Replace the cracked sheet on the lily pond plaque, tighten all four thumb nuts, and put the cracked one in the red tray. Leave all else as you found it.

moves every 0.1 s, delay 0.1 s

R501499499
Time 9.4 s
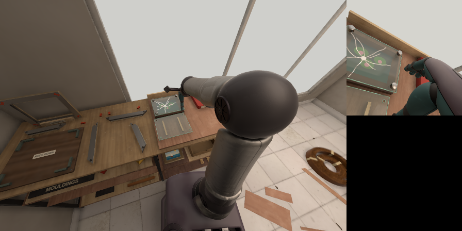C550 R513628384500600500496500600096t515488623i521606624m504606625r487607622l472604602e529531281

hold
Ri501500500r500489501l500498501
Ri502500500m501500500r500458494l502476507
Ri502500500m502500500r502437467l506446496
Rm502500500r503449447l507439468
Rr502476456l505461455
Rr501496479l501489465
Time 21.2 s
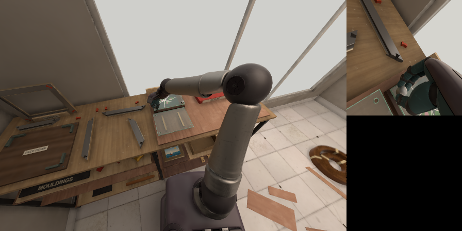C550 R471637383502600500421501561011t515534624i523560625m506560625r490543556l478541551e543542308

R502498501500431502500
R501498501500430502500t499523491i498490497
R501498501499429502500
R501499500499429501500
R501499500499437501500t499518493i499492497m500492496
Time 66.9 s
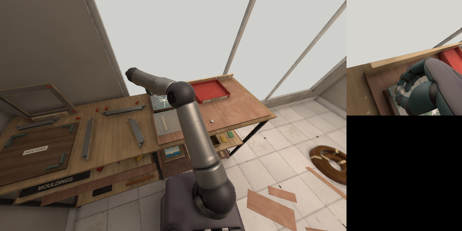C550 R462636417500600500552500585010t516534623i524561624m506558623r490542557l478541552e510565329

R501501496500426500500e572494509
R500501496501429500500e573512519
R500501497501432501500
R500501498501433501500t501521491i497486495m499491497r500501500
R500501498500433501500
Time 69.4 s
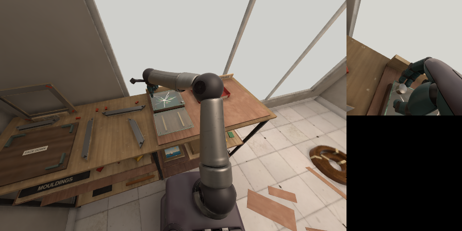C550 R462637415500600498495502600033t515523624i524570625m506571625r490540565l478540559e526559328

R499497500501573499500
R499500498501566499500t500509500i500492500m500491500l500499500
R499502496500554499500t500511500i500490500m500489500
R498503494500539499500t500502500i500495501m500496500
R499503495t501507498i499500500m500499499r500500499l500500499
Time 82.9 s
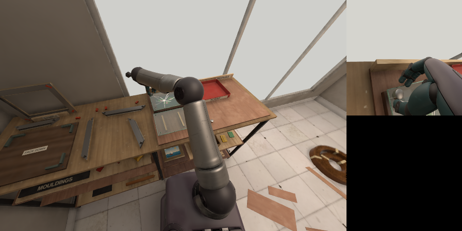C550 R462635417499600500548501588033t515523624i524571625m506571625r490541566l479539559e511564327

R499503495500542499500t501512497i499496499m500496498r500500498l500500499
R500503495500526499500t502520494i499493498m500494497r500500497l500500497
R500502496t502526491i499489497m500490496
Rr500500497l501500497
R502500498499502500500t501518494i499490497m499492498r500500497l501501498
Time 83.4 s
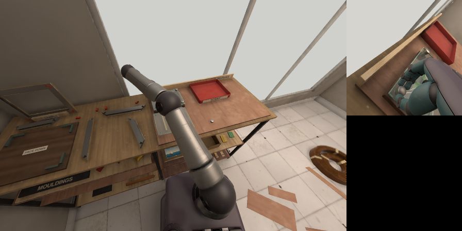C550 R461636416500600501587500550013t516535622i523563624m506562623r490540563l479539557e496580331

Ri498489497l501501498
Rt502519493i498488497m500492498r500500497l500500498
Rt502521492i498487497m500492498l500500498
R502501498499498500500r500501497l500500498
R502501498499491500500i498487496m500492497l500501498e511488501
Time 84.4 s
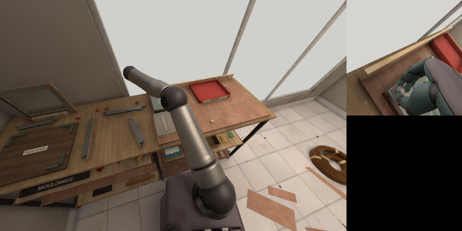C550 R462636416500600500570500571011t516535623i523561625m506559623r490542557l478541552e503571329

R501501497500426500500
R501502497500425500500
R501502496500427500500
R500502497500429500500e573527527
R500501497501431501500
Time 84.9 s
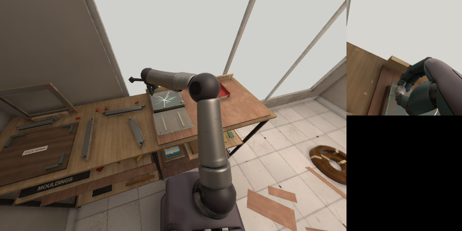C550 R462636416501600499484501599011t516535623i523562625m506560623r490543556l478541551e528559328

R500501498501432501500
R500501498500432502500
R500500498500430502500
R500501498499431502500
R500501497500440502500
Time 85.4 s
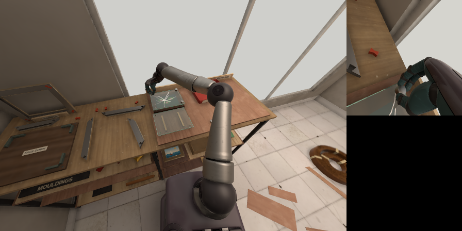C550 R462636416502600500414501550011t515536623i523563625m506561624r490543556l478541551e547579341

R500501496500454502500t502515495i499490497m500494498
R500501496500471502500t500505498i500497499m500498499
R500501496499485501500t500499500i500502500m500502500
R500499496499501501500t500497500i500504500m500504500e501504502
R500498496499516500500t501494500i500506500m500506500r500500501e520493497
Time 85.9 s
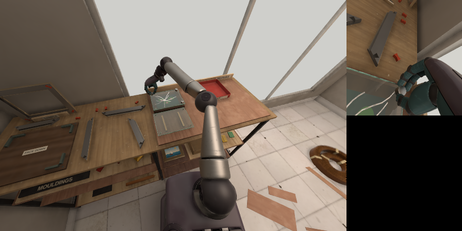C550 R462636416500600501400500496013t514534623i524563625m505561624r490543556l478541551e537593346

R501496497500536500500t501491501i500507501m500509501r500498503l500499504e537475490
R501495498500552500500t501491501m501506501r500498506l500499503e537456481
R501497498501562501500t500494501r500499504l501497504e525441473
R500499497501566501500l501498503
R500500497501567502500r500500502l501499503
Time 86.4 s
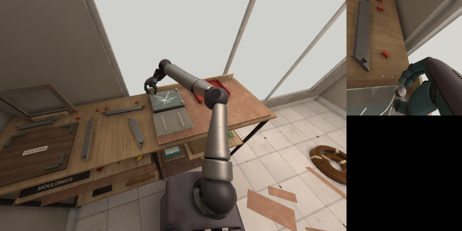C550 R462635416502600500408501540032t515523624i523571626m506570625r490541561l478540555e547582342

R501500498500567502500
R501498499501568502500r500500502l500500502e440451465
R501497500501571502500r500500502
R501496501502574501500r500500502
R501495501502576500500r500500502l500501501
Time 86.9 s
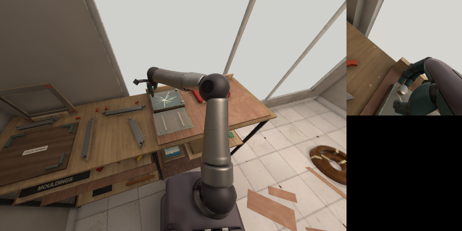C550 R461636415500600498472502596033t515522624i523571626m506570625r490541564l479538558e532560329

R500495501502576499500e428526500
R499496500502573499500
R498499498501568499500t500507500i500493499m500494500
R498502496500556499500t500511500m500490500
R498504495500542499500t500510500i500494500
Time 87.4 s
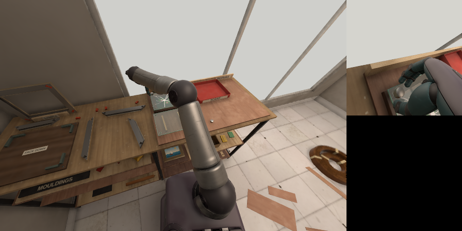C550 R462635417499600500563500578031t515524624i523569626m506569625r490541566l478539559e506568328

R499503495499526499500t500504500i500496500m500496500
R501502496t500498500i500496500m500498500
R501501497500506500500t501505498i500498499m500497499
Rt501514495i499495498m500494497r500500497l501500498
Rt501513496m500495498
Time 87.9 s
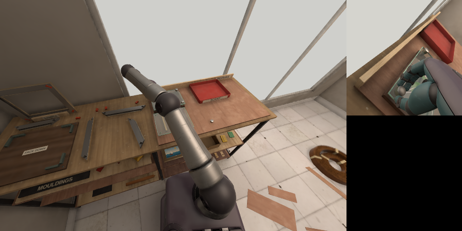C550 R462636416500600500587500549015t515531624i524562625m506561625r490541566l478539559e495582331

R501499498i499494498r500500497l501500497
Rt501513496i499492497m499494497r500500497
R501499498500498500500t501516495i499491497m499492497l501500498
R501499499500491500500r500500497l500500498
R502498499500481500500t502517494i498490497m500492497r500500497l500500498
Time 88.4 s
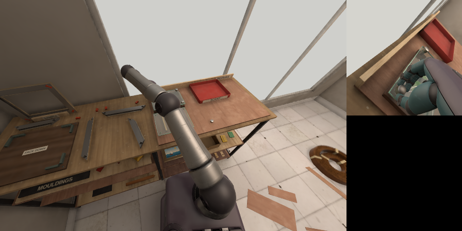C550 R461636416500600501587500549011t515535623i524562625m506559624r490541561l479539556e495582331

R502498499500466500500i498489497l500500498
R502498499500454500500t502517494r500501497l500501498e544450490
R502498498500446500500t502518493m500492496l500501498
R501498498500442500500t502519493i498489496
R501499497500440500500t502522491i498488495m499490495r499501499l500501499
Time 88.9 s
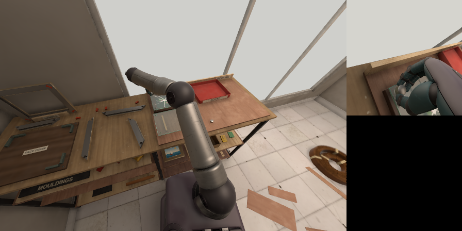C550 R462636416500600500554500584011t515535623i524562625m506559624r490541557l479540552e507567328

R501499497500440501500t502524490i497487495m499489495l500501499
R501499498500440501500r499501499e559492506
R501498498501442501500r500501499
R501498498501450501500
R501497498501461501500
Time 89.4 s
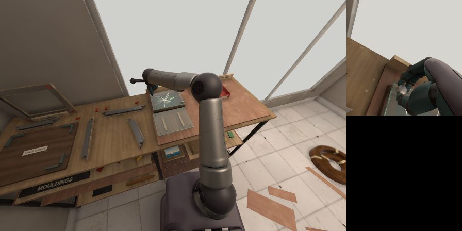C550 R462636416501600500478501598010t515536623i523562625m505559624r490542556l478541551e527559328

R500495499501476501500
R500493499
R500489499500495501500
R501487499
R502486500
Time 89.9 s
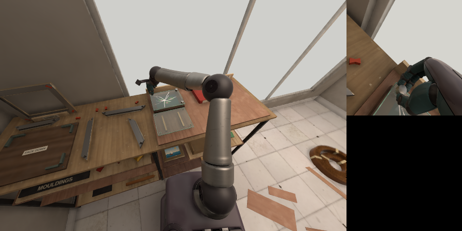C550 R461634416500600501452499588010t515536623i523562625m505559624r490543556l478541551e538562331

R502487499
R501490499
hold
hold
hold
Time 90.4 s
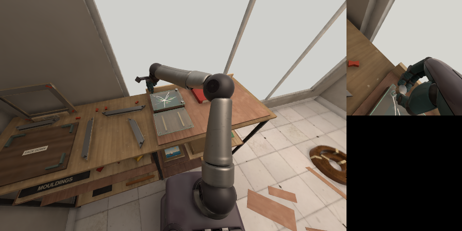C550 R462631416500600500452500588010t515536623i523562625m505559624r490543556l478541551e538561330

R502497499
R507492497
R516487495e513494494
R536487489500501500500e528487486
R557492484e543482478
R572496480e552479471
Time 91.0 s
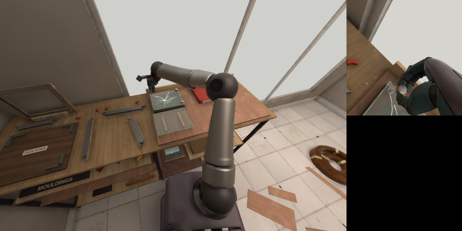C550 R465628415500600500453500588010t515536623i523562625m505559624r490543556l478541551e542559328

R580498477t502522491i498486495e555480466
R581499476e554483463
R582499476e553487462
R582500476e552491461
R582500476
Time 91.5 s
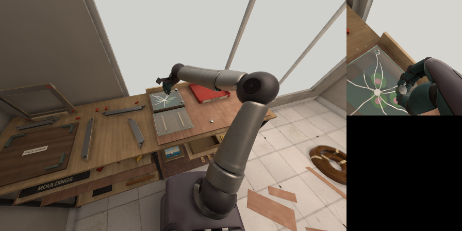C550 R494627407500600501453499588010t514536623i523562625m505559624r490543556l478541551e561552316

R582500476
R582500476
R582500476e548507459
R582500476e548512459
R581502476
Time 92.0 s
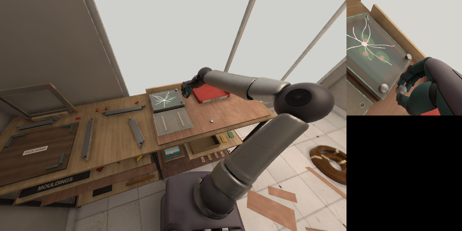C550 R525628398500600501453499588010t514536623i523562625m505559624r490543556l478541551e580550300

R580506477
R571520479
R559534482
R539544488
R521546493
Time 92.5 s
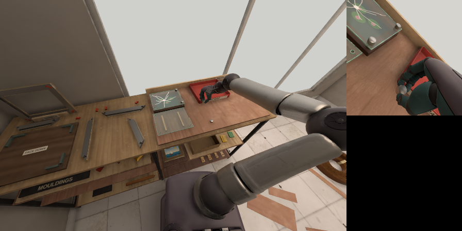C550 R553632390500600500453499588010t514536623i523562625m505559624r490543556l478541551e596557286

R508539497
R502529498t502517494i498489496m500491496
R500517499t501506498i499496499m500497499
R500508499500499500500t500499500i500501500m500501500
Rt500497500i500503500m500503500
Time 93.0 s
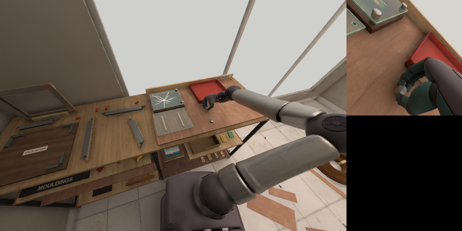C550 R559646389500600500453500588011t514535623i523562625m505559624r490543556l478541551e600562287

Rt500496500i500505500m500505500
Rt500489500i500510500m500511500r500500503l500499501
Rt500487501i500511501m501512501r500499504l501498505
Rt501487501i500511500m501507500r500498507l500499504
Rt501491501i500508500m501502500r500499504l500499503
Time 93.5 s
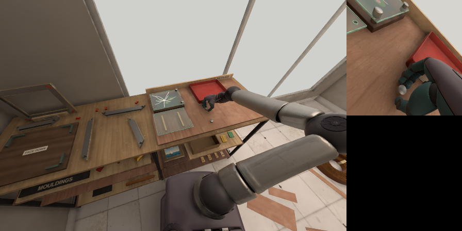C550 R559647389499600500452500588029t515526623i523571625m505569625r490542558l478540553e600563288

R500499499r500501503l500500502
R500494498t500499501i500498501r500499504l501499504e501500497
R500486498t500502501e500497494
R499470499501501500500i500496500e497492490
R497457501501503500500t500502500e490484489
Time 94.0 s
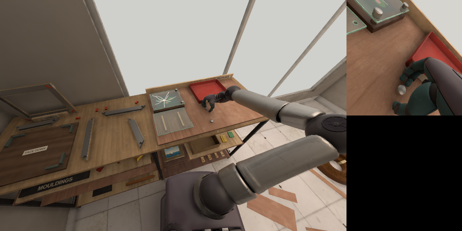C550 R559646389500600500452500588039t515520625i523576626m506572625r490540565l479539559e601563287

R485452510500513500500t501512497i500493499m500494499r500501499l500500499e468466497
R472455520499525500500t500501499i500497500m500499500r500501500l500500501e442451508
R460466528499535500500t500509498i500496499m500497499r500500499l500500499e420444521
R454478533500540500500t499495501i500501500m500503501r500500501l500500501e411451528
R453486534501542500500m500502501e412464532
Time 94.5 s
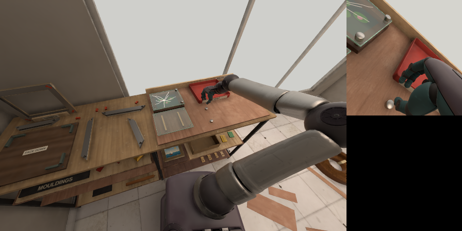C550 R553631393500600499471501596027t516527623i523570625m506569624r490541566l479539559e587550288

R453491534502542500500e419478535
R453493535502543500500e427491539
R451494537502546499500e433504546
R448496540501549499500t500499500
R445497543501551499500
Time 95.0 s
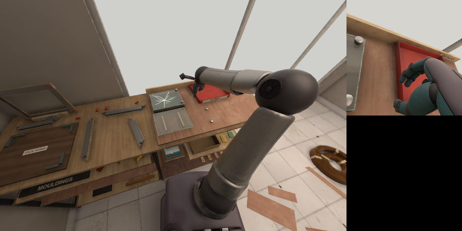C550 R535628407499600499525501597032t515524624i523571625m506571625r490540566l478539560e558541302

R444498543501551499500
R446499539501548499500
R450500535501545499500
R457504528500538499500
R467509521500530499500
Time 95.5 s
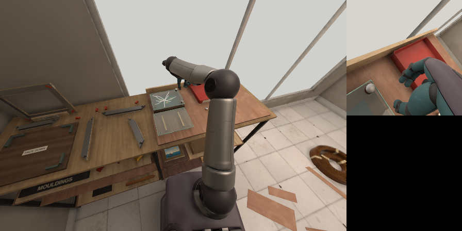C550 R515626423499600500579501562033t515523624i523571625m506571625r490540566l478539560e534556325

R478511513500520499500
hold
R496504502
hold
hold
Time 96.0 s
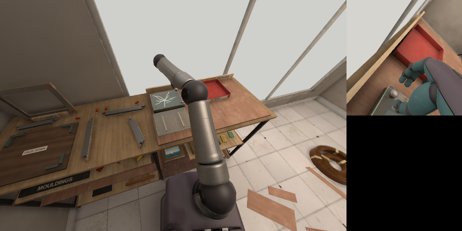C550 R506629429500600500593500538033t515523624i523571625m506571625r490540566l478539560e521571335

hold
hold
R501504499
R501510499i500501500
R501515500t501507499i500498500m500496499r500500499l501500499
R501517500t500503500i500497500m500497500l501500500
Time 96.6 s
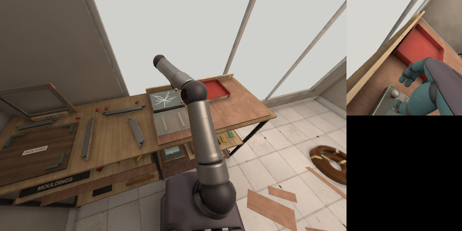C550 R506631429500600500593500538033t515523624i523571625m506571625r490540566l478539560e520572336

R501515499i500496500
R501512499t500502500i500499500m500499500
Rt501511497i500496499m500494498r500500498l500501498
Rt500503500i500497500m500495500r500500501l500501500
Rt500501501r500500501
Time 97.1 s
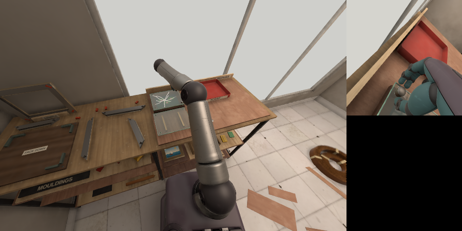C550 R506636429500600500593500538022t515530623i523568625m506566625r490540565l479539559e520573337

Rt500494502i500498501m500497501l500500501
Ri500497501
R501500499500498501500t500496500i500496500m500497500
R501500499500491501500t500505499i500498499m500498499e510492498
R501500498500481500500t501516496i499495498m499494497r500500498l500500498
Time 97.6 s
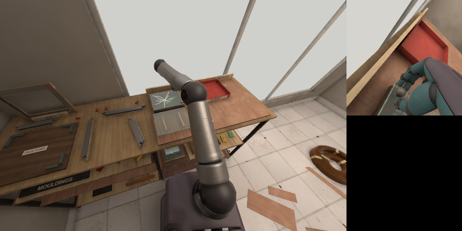C550 R506637429500600500592500539019t515527624i523562625m506561625r490540566l479540559e520573337

R501500499500463500500t502525492i499491497m499490495r500500497
R501499498500446500500t502524491i499490497m499488495l501500497e545461478
R502499498500434500500t502524491i499489496m500487495r500500497
R502499498501427500500i498489496m500488495r500500497l501501498
R501500498501426500500t499524490r500500497l500500498e570488486
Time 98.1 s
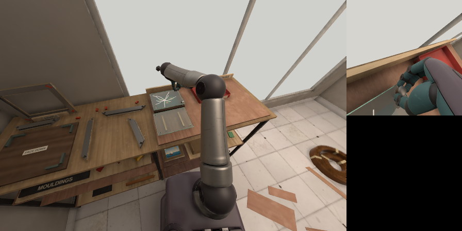C550 R506637429500600499557501582010t518534624i524560624m506558624r490540562l479540556e532562331

R501500498501427501500t498524490r500500497l500500498
R501500498501430501500
R501500498501433501500r500501497l500501498e575544512
R502499499502435501500
R502499499501435501500
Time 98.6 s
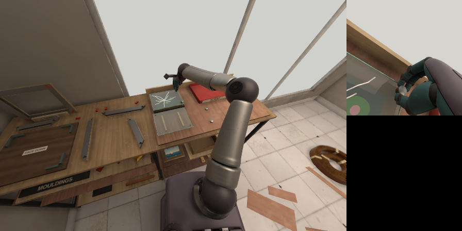C550 R506637429501600499468501595010t518535623i523561624m506559625r490541558l479540553e558564329

R502499500501434502500t498523491m500488494r499501498l500501498
R502499500500434502500
R502499500500435502500
R502499500500443502500
R502499499500453502500t497521492i499490497m500489495r500501500
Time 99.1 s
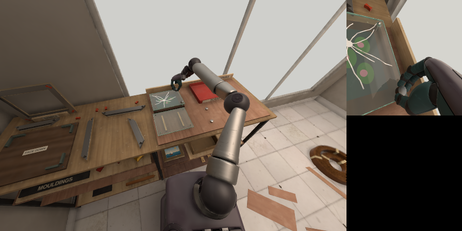C550 R506637429501600500408501539011t517534624i523561625m506559625r490542556l478542551e568588339

R502499498500468501500t498510497i499495499m500495498
Rt500499500i499500500m499500500r500499500
R502498498500497500500t500497500i499502500m499502500r500499500
R502497498500511500500t500495500i500504500m500504500e519497495
R501496499500527500500t499490500i500510499m501510499r500499502l500499501
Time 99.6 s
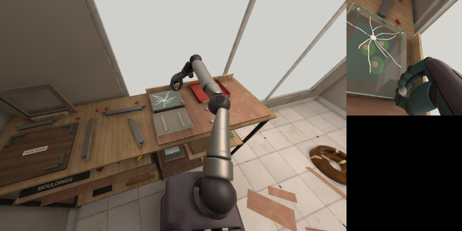C550 R507637429500600500400500507015t517532624i523563625m505562625r490541556l478542551e554596346

R501495498500543500500t498491500i500511499m501511499r500499506l501498505
R500496498500555500500i500507500m500507500r500500505l500499504
R499497496501562501500i500500501m500502501r500500503l500499503
R499500496501566501500r500500502l500500502e501427464
R499501497501567501500m500499500r500500502
